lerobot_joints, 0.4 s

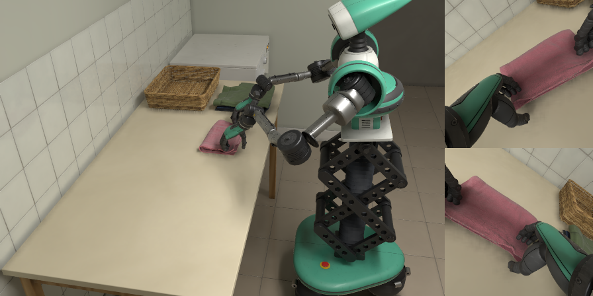R joints 39 43 -49 109 33 -71 54, 505 -129 31, -8 16 -98, 100 -1 -9, 54, tips 15 12 125, 21 81 125, 4 82 125, -12 82 121, -27 84 110. L joints 57 40 -71 106 34 -68 67, 507 67 31, -7 -14 -99, -100 4 7, 55, tips 15 -12 125, 21 -82 125, 4 -82 125, -13 -82 122, -28 -84 110. Torso joints 266. Base. Camera 153 1727 1046, 21 -83 -52, -98 -22 -4
{"right_j1.pos": 38.9, "right_j2.pos": 42.9, "right_j3.pos": -48.7, "right_j4.pos": 108.8, "right_j5.pos": 32.9, "right_j6.pos": -70.7, "right_j7.pos": 54.2, "right_grip.pos": 57, "right_thumb_x.pos": 15.1, "right_thumb_y.pos": 12.4, "right_thumb_z.pos": 124.5, "right_index_x.pos": 21.1, "right_index_y.pos": 81.0, "right_index_z.pos": 125.2, "right_middle_x.pos": 3.8, "right_middle_y.pos": 82.4, "right_middle_z.pos": 125.1, "right_ring_x.pos": -11.9, "right_ring_y.pos": 82.0, "right_ring_z.pos": 121.5, "right_little_x.pos": -27.5, "right_little_y.pos": 83.7, "right_little_z.pos": 109.6, "left_j1.pos": 56.6, "left_j2.pos": 39.6, "left_j3.pos": -70.6, "left_j4.pos": 105.7, "left_j5.pos": 33.8, "left_j6.pos": -68.2, "left_j7.pos": 66.5, "left_grip.pos": 57, "left_thumb_x.pos": 14.8, "left_thumb_y.pos": -12.1, "left_thumb_z.pos": 124.6, "left_index_x.pos": 21.0, "left_index_y.pos": -81.6, "left_index_z.pos": 125.1, "left_middle_x.pos": 3.9, "left_middle_y.pos": -81.8, "left_middle_z.pos": 125.4, "left_ring_x.pos": -13.0, "left_ring_y.pos": -82.4, "left_ring_z.pos": 121.9, "left_little_x.pos": -27.6, "left_little_y.pos": -83.9, "left_little_z.pos": 109.6, "t1.pos": 265.5, "forward.pos": 0.0, "left.pos": 0.0, "turn_left.pos": 0.0}

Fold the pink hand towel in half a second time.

{"right_j1.pos": 39.0, "right_j2.pos": 42.8, "right_j3.pos": -48.8, "right_j4.pos": 108.4, "right_j5.pos": 33.2, "right_j6.pos": -70.8, "right_j7.pos": 54.1, "right_grip.pos": 55, "right_thumb_x.pos": 15.2, "right_thumb_y.pos": 13.0, "right_thumb_z.pos": 124.5, "right_index_x.pos": 21.0, "right_index_y.pos": 80.4, "right_index_z.pos": 125.2, "right_middle_x.pos": 3.8, "right_middle_y.pos": 80.9, "right_middle_z.pos": 126.1, "right_ring_x.pos": -12.4, "right_ring_y.pos": 82.0, "right_ring_z.pos": 122.5, "right_little_x.pos": -27.3, "right_little_y.pos": 83.7, "right_little_z.pos": 109.6, "left_j1.pos": 56.6, "left_j2.pos": 39.5, "left_j3.pos": -70.7, "left_j4.pos": 105.3, "left_j5.pos": 34.1, "left_j6.pos": -68.2, "left_j7.pos": 66.4, "left_grip.pos": 56, "left_thumb_x.pos": 14.5, "left_thumb_y.pos": -12.1, "left_thumb_z.pos": 124.3, "left_index_x.pos": 21.4, "left_index_y.pos": -81.3, "left_index_z.pos": 125.2, "left_middle_x.pos": 4.2, "left_middle_y.pos": -81.0, "left_middle_z.pos": 125.7, "left_ring_x.pos": -12.5, "left_ring_y.pos": -81.6, "left_ring_z.pos": 121.9, "left_little_x.pos": -27.2, "left_little_y.pos": -83.3, "left_little_z.pos": 109.6, "t1.pos": 265.4, "forward.pos": -18.2, "left.pos": -1.3, "turn_left.pos": 0.2}
